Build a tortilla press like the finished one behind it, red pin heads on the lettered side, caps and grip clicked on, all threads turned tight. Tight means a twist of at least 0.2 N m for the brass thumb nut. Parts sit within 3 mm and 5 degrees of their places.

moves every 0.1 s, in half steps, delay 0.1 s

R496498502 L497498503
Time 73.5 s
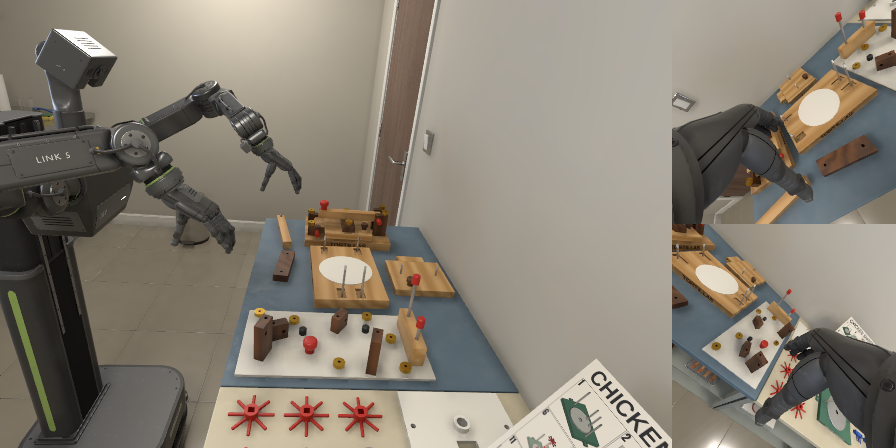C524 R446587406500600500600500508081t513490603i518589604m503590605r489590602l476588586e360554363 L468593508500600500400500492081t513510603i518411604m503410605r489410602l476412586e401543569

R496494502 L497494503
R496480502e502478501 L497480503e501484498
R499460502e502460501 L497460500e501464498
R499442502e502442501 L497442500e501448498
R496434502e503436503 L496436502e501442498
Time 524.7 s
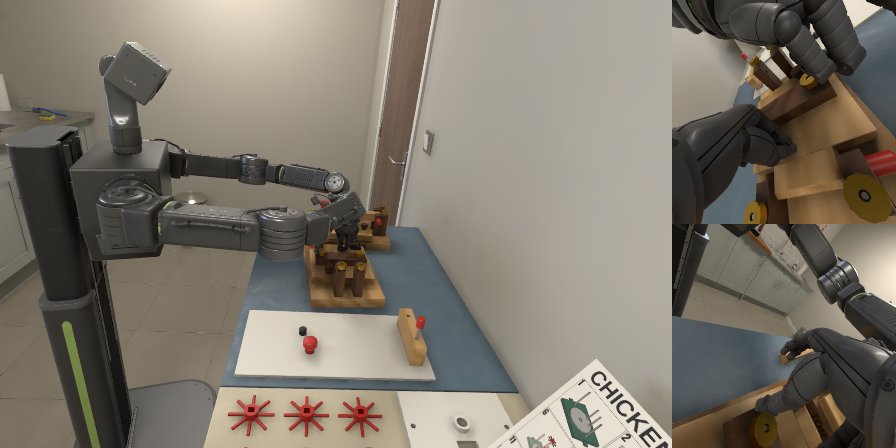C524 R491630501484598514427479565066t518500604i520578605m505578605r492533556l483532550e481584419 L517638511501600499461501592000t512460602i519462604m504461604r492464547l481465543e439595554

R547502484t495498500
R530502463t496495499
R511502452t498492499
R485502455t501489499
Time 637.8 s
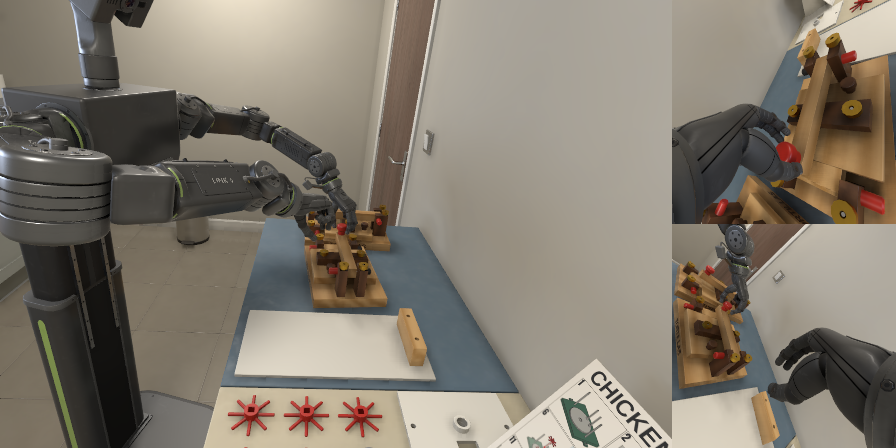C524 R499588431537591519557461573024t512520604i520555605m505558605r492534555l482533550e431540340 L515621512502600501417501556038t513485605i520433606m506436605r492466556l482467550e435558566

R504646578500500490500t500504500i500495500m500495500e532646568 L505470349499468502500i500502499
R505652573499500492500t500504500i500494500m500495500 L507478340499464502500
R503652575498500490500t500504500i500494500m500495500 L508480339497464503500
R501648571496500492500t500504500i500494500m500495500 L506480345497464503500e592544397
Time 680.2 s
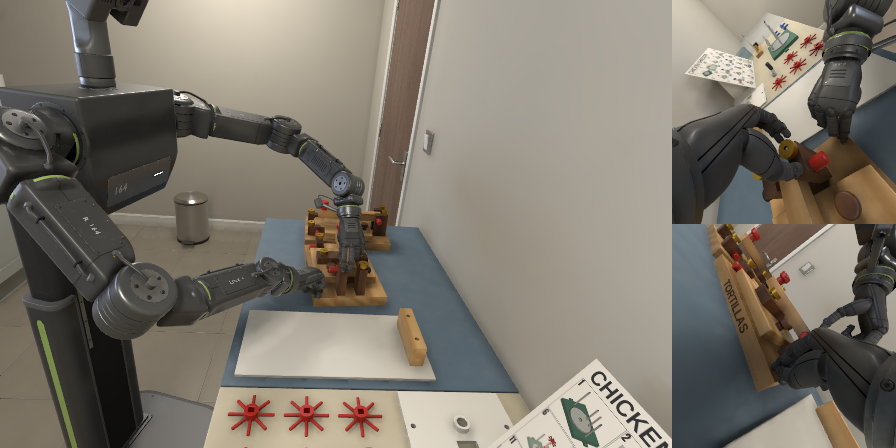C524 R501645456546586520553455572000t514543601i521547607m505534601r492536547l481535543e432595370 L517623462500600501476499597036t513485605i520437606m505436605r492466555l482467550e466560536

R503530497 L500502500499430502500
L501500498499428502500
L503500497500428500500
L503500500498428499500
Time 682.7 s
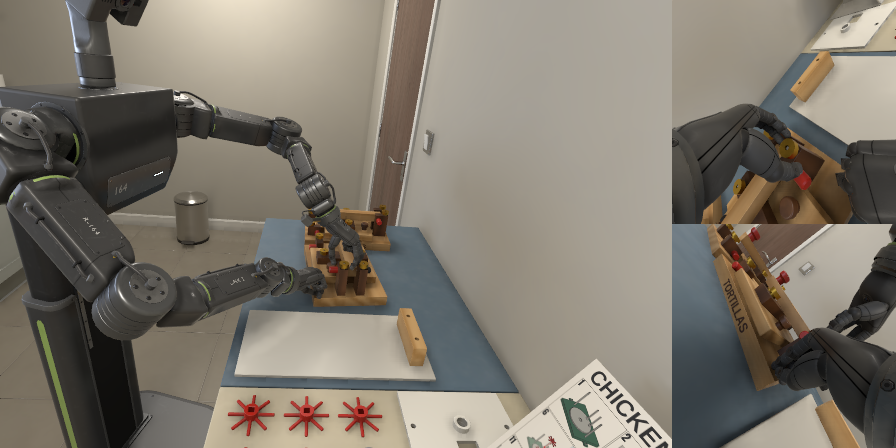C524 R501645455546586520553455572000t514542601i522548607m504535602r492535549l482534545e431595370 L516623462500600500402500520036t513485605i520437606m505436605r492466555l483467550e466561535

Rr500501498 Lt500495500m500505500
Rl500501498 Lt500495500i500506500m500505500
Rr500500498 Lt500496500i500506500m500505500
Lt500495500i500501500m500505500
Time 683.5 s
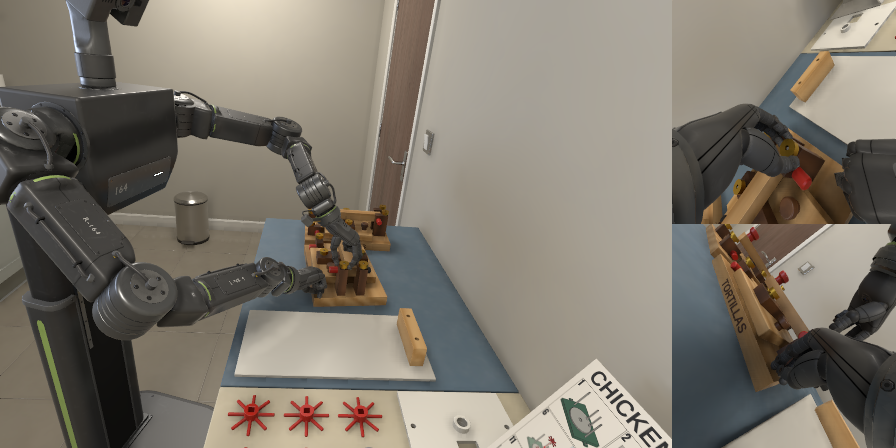C524 R502644456546586521553455572000t514545600i523547607m504535601r492536547l482535543e431595370 L516623462500600500402500520021t513476605i520443606m505443606r492466555l483467550e466561535

Rr500500502l500499501 Lt507455468i496530486m499527485
Rr500499503l501499503 Lt506456469i496528486l500500498
Rt499501499i496488496m500501501r500499503l501499503 Lt506456469i496528486r500500498l501500498
Rt500507497i495485495m500498499l501500501 Lt504461476i497525489m501522488r500500498
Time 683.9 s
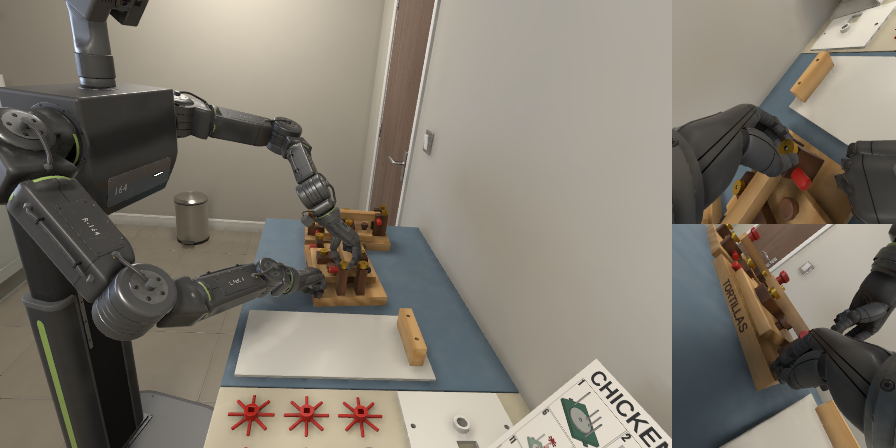C524 R501645455546586520553455572000t515543601i522548607m505536602r492536548l482534544e431595370 L516623462500600500402500521015t514473604i520446605m504446605r492466553l482467548e466561535

Rt500509496r500500499l500500499 Lt503463478i497523490m500521489r500500498l500500498
Ri496485494 Lt504460474i496526488m500523487r500500498l500500498
Rt500507497 Lt505456469i497529486m499526485r500500498
R505528497t500505497i498486495m500501501 Lr500500498l500499498
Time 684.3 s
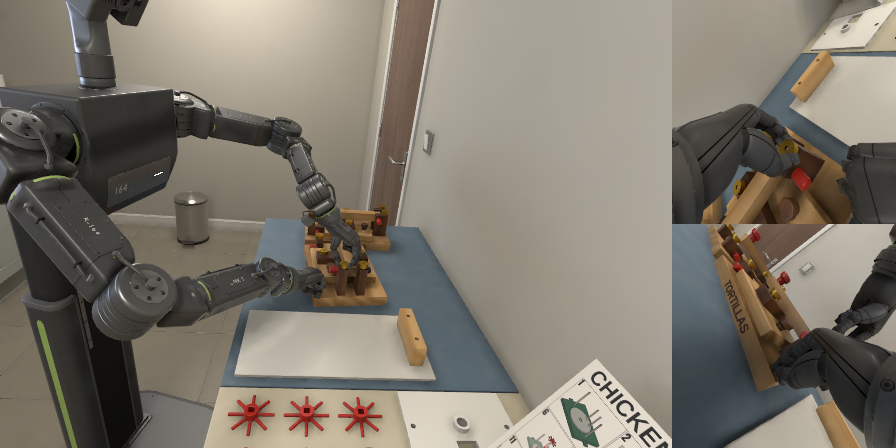C524 R501645456546586521552455572000t514543601i520548607m505534601r492535548l482534544e431595370 L516623462500600500402500520016t514474604i519445606m507445605r492466550l482467545e466561535

R505530497t500507496i497485494l500501499 Lr500499498
Rt500508496m499500500r500501499 Li495527487
L502502501500508500500
Ri497484494 L502502501500524500500
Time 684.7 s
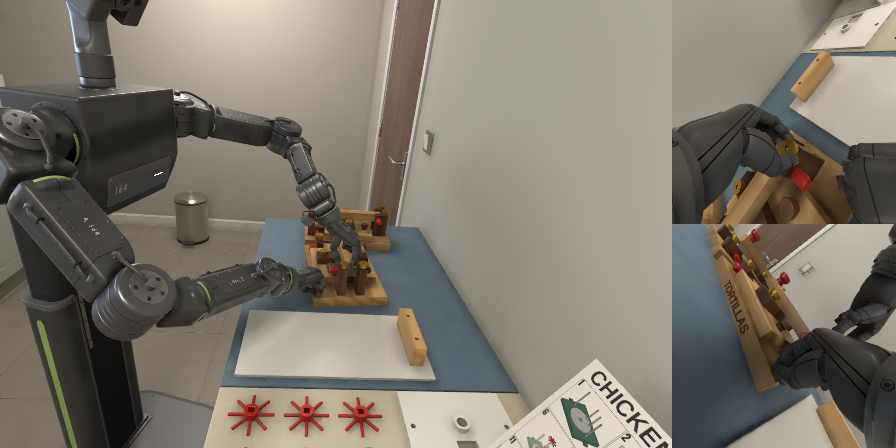C524 R501645456546586521552455572000t513545600i520548607m504534601r492536547l482535543e431595370 L516623462500600500402500520015t514474604i520446605m506445605r492465548l482466544e466561535

Rm501500500 L500502503500538500500e493482518
Ri498484494 L500502503500548500500
Rt501498501i499488496m501503502r499501498l500501499 L500502503500550500500
Rt499494502i499491497m500506503r499500499l500500499 L500502503499552502500
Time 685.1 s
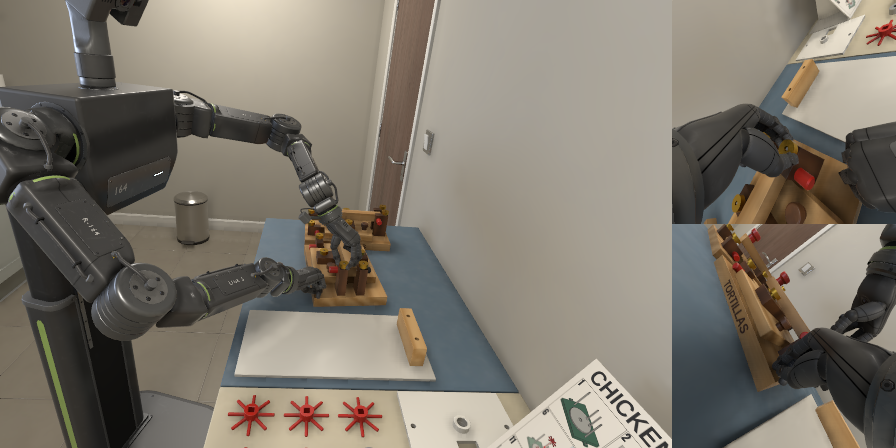C524 R501645456546586521552455572000t515545601i521548607m505534601r492536547l482535543e431595370 L516623462501600500408501540015t513474604i519446606m505445605r492465548l482466543e465559537

Rt498494502i498492498r500499501l501499501 L500500503499552502500
Rm500505503r500498503l501498503 L500500503500552500500
Rr500499503 L500500503500550500500
Rt499501499i498488496m500501501r500499503 L500502503500550500500
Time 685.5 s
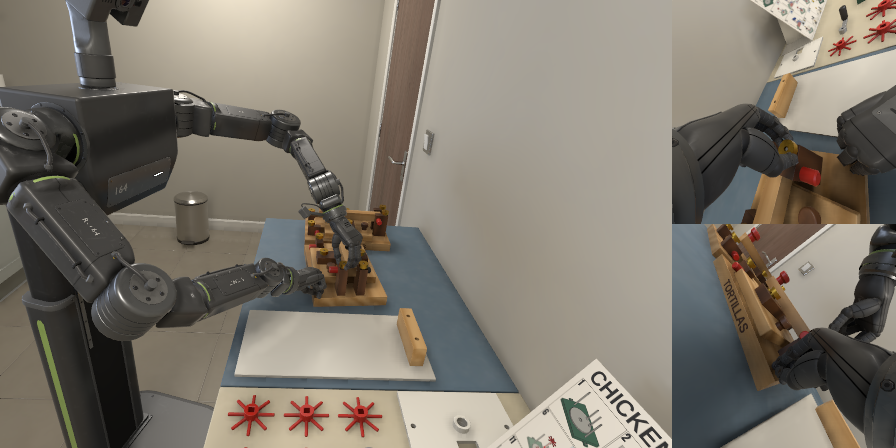C524 R501645455546586521553455572000t514543601i521548607m504536602r491535548l482534544e431595370 L516623462500600500424500565015t513474604i519446606m505445605r492465548l482466543e464556539

Rt500507497i496485495m500499500r500500501 L500502503500550500500
Rt500509496i496484494m500498499r500501499l500501499 L500500503500552500500
R504530498r500501498 L500500503500552500500
L500502503499552502500
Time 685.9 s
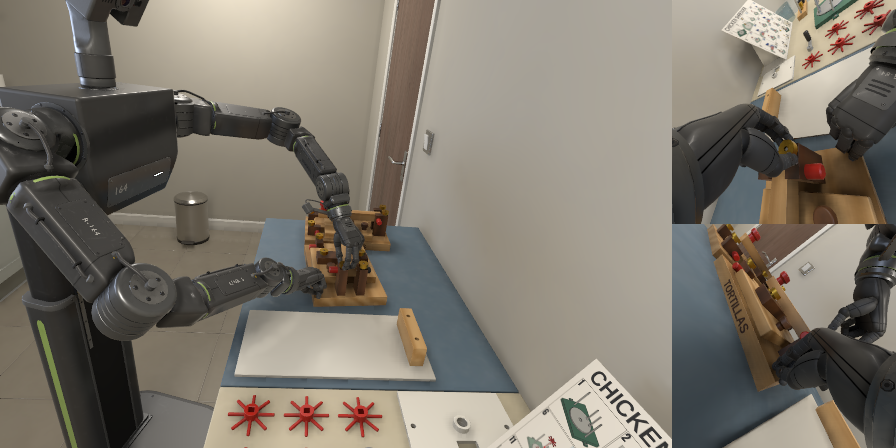C524 R501645456546586521552455572000t514544601i520548607m504534601r492535549l482534544e431595370 L516623462500600500445500583015t513473604i519446606m505445605r492465548l482466543e464555539

Rr500501498l500500499 L500502503499552502500
L499500502499552502500
L499502502500552500500
L499500502500552500500
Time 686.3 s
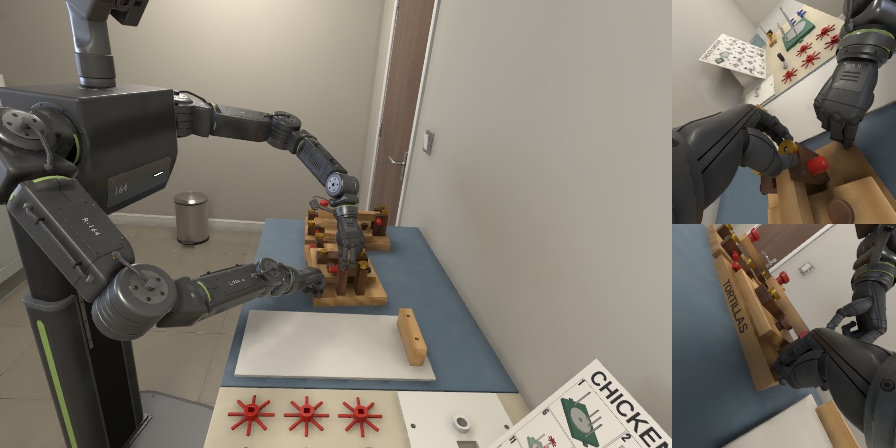C524 R501645456546586521552455572000t514545601i521548607m504534601r492536547l482535543e431595370 L516623462500600500471500596015t512474604i519446605m505445605r492465548l482466543e465557538

Rt499499500i497488496m500503502r500501498l500501498 L499500502500552500500
Rt499494502i498491497m501506503r500500499l500501499 L499502502500552500500
Rt499494502i499492498r500499501l501500501 L499502502502552501500e518508466
Rm500505503r500498503l501499503 L499502502502552501500
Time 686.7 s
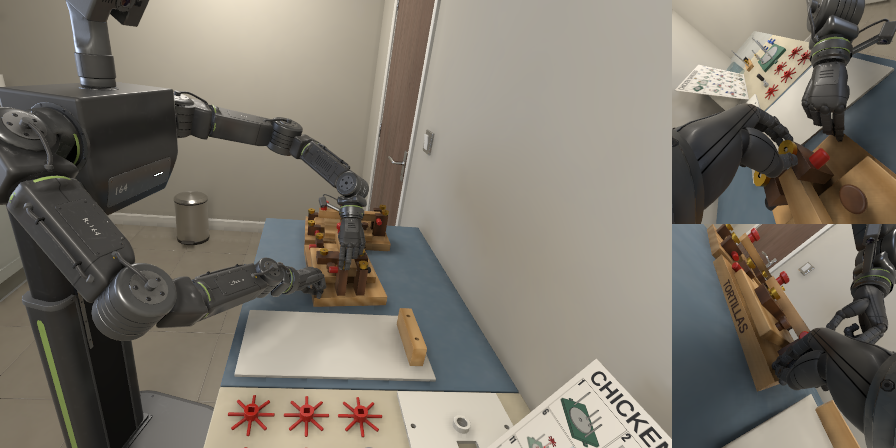C524 R501645456546586521552455572000t515543601i521548607m504535601r492537546l481535542e431595370 L516623462500600500499500600015t512474604i519446605m505445605r492465548l482466543e466561534

Rt498498500i498490497m500503502r500499504 L499500502502552501500
Rt499505498i496486495m500500501r500499502 L499500502499552502500
Rt500509496i496484494m500498499r500501500 L499502502499550502500
Ri496484494r500501498l500500499 L499502502500544500500
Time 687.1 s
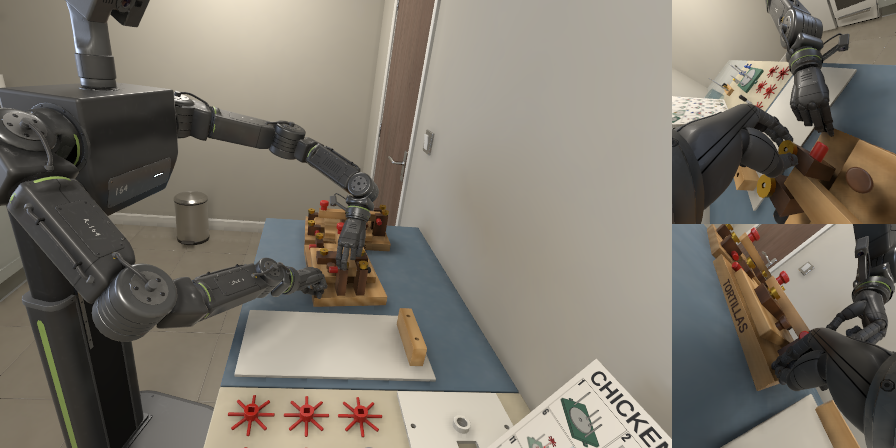C524 R501645456546586521553455572000t515543601i521548607m504535602r492535550l482534545e431595369 L516623462500600500528500596015t512474604i519447605m505445605r492465548l482466543e469562528

L499500502500534500500
Rr500500498l500501498
hold
R500530500
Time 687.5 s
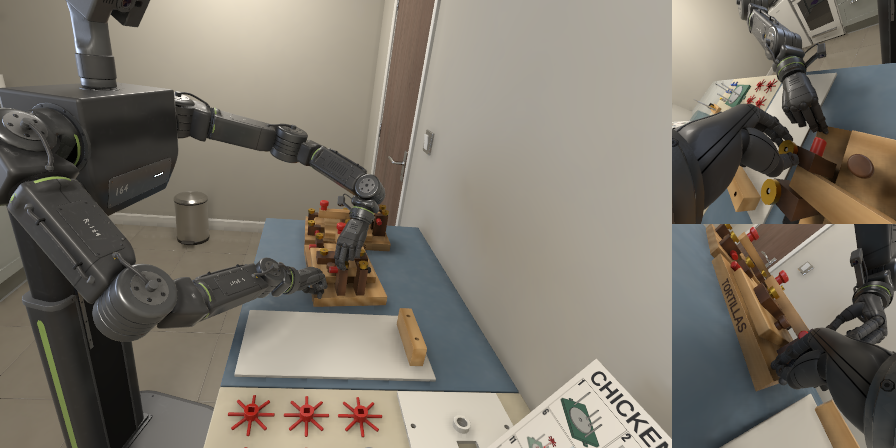C524 R502644455546586521553455572000t515545600i523548607m505535602r492536548l482535543e431595369 L517623462500600500544500590015t514474604i519447605m505446605r492465548l482466543e471563523

hold
Rt499499500i496489496m500502501r499501498l500501499
Rt498494503i497491498m501505503r499501499l500500499 L499500502502504501500
Rr500500501l500499501 L499502502502512501500
Rr500499503l501498503 L499502502502520501500e510488475
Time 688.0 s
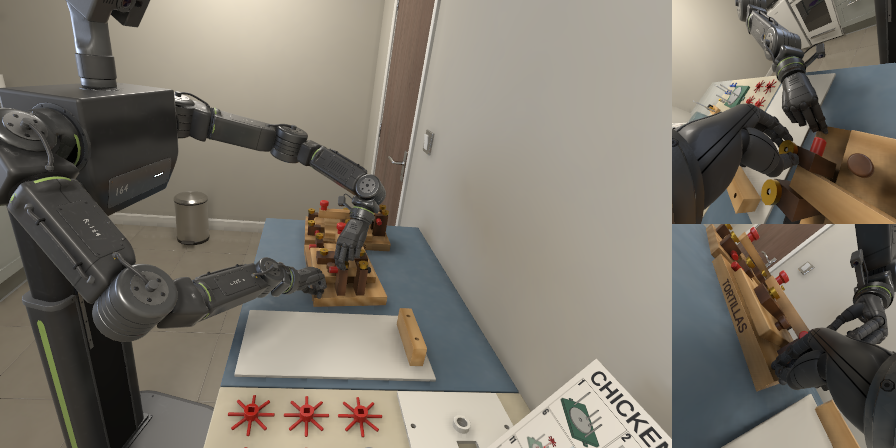C524 R501645455546586521553455572000t515543602i522548607m505535602r491537546l481536542e431595369 L517623462500600500545500589015t514474604i519447605m505446605r492465548l482466543e471563523

Rt498498501i497490497m500503502r500499504 L497502503500526500500
Rt499503498i496487495m500501500r500499502 L497502503500528500500e511484470
R503528500t499506497i496485495m500499499 L497500503500522500500
Rt500508496i496484494m500498499r500500499l500501499
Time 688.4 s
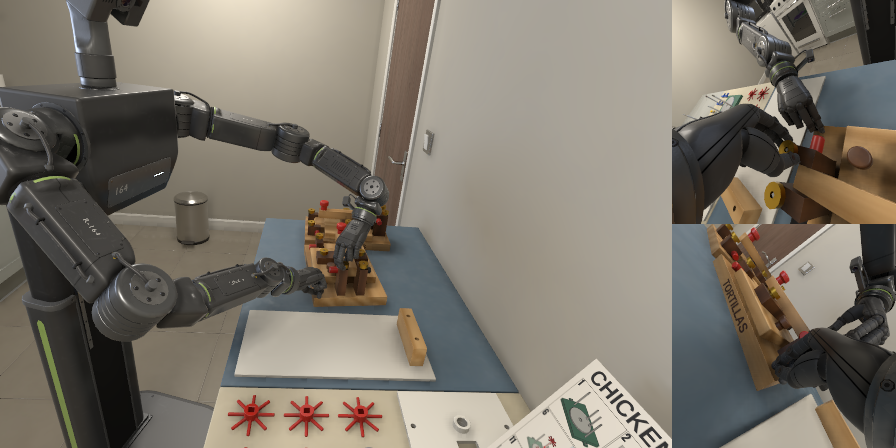C524 R501645455546586521553455572000t515544601i521549607m505536602r491535550l482534545e431595369 L517623462500600500556500583015t515474604i519447605m505447605r492465548l482466543e472561519

Rr500501498
Rt500506497m500499500
Rt499505498i495486495l500500499 Lt502455469i497526487m499524486r500499499l500499499
hold
Rt499504498m500501500
